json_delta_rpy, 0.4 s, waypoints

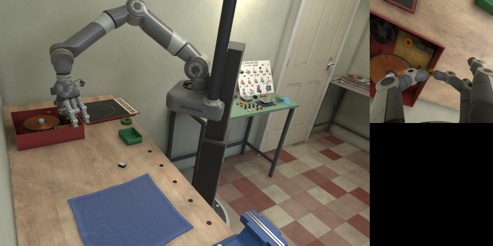R 554 358 1006, -4 1 -100, -95 32 4, 11, tips 0 -19 158, 30 95 176, 0 14 160, -30 96 176. Base. Camera -201 1317 1615, 19 -87 -46, -96 -27 12

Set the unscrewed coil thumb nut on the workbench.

{"arm": {"position": {"x": -79.2, "y": -39.7, "z": -13.9}, "rotation": {"roll": 0.1, "pitch": 0.9, "yaw": -19.4}, "grip": 0.00, "thumb": {"thumb_x": 0.0, "thumb_y": 5.9, "thumb_z": -3.3}, "index": {"index_x": 0.0, "index_y": -0.1, "index_z": 0.1}, "middle": {"middle_x": 0.0, "middle_y": -9.9, "middle_z": -5.2}, "ring": {"ring_x": 0.0, "ring_y": -0.4, "ring_z": 0.2}}}
